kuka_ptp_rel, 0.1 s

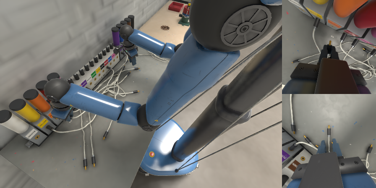R joints -14 9 98 -10 -113 129, 460 -157 924, -7 -18 -98, -88 47 -2, 24. L joints 19 7 104 1 -96 -2, 502 359 945, 24 6 -97, 30 -95 1, 14. Torso joints 775. Base. Camera 99 460 1507, 25 -55 -80, -88 -47 5

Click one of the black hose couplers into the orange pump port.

R: PTP_REL {A1 0.13, A2 1.79, A3 -1.97, A4 -0.36, A5 1.26, A6 -7.43}
L: PTP_REL {A1 0.78, A2 1.12, A3 -3.13, A4 1.10, A5 1.92, A6 -5.07}
L: GRIP(0.0)
